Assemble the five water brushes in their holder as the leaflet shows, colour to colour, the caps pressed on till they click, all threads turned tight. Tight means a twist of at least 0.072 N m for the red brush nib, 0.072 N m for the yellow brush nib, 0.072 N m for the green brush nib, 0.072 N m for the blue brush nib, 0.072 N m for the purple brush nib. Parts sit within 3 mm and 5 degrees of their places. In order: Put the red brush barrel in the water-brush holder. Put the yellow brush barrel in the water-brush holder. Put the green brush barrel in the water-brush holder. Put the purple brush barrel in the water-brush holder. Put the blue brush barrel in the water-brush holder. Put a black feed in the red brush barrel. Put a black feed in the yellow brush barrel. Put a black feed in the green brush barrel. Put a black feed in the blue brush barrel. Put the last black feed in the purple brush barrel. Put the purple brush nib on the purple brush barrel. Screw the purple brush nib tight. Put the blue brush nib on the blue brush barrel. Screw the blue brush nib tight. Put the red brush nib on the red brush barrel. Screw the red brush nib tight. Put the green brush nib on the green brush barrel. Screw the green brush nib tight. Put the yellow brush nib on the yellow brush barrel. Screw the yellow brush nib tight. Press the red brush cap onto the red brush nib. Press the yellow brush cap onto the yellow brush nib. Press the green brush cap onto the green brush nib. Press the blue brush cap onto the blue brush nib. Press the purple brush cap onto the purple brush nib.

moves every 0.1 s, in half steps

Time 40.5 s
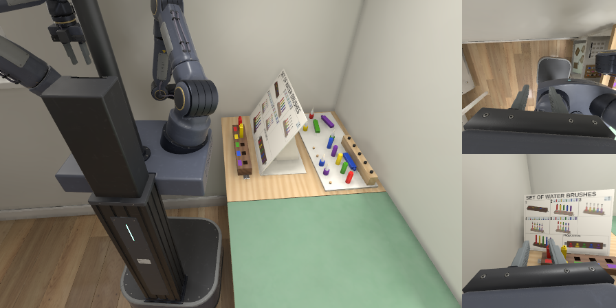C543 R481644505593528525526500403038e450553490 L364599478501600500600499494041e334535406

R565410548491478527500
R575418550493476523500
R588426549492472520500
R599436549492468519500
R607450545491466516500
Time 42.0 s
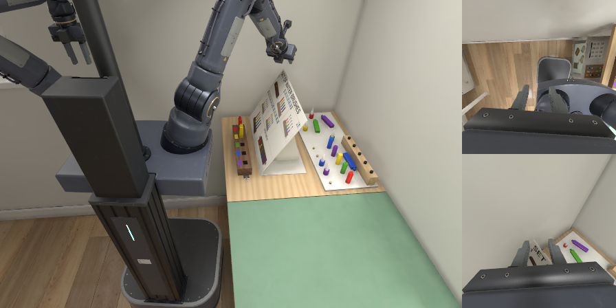C543 R560623532533569565590499456038e508532444 L365598478500600500600500494041e334535406

R610550473474468511500
R602560461469472511500
R591568446463474511500
R582578432461476510500
R568590433462480508500
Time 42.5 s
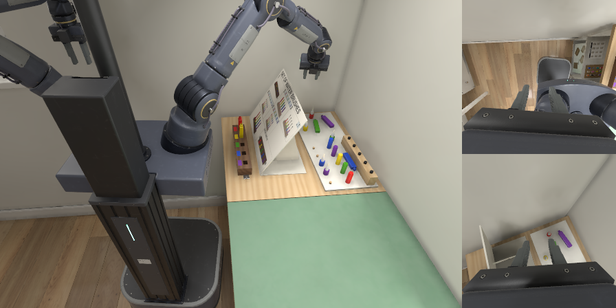C543 R587640521509588547598500481038e524548458 L365598478500600500600500494041e334535406

R560602438463484507500
R546608456471488503500
R536618469476492501500
R525620486483494500500
R517616500489496500500
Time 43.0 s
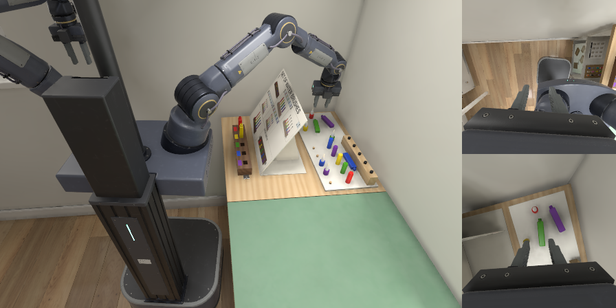C543 R598667510502597524600500491038e537572469 L365598478500600500600500494041e334535406

R508596507
R503574510498500499500
R500536506
R497512501
hold
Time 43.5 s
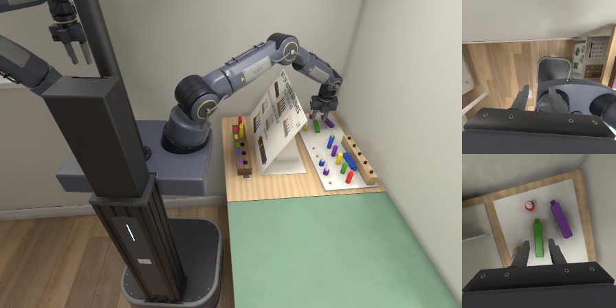C543 R600687512501598520600500492038e540586472 L365598478500600500600500494041e334535406

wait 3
R498496499
R496496500
hold
R498496499
R499496497
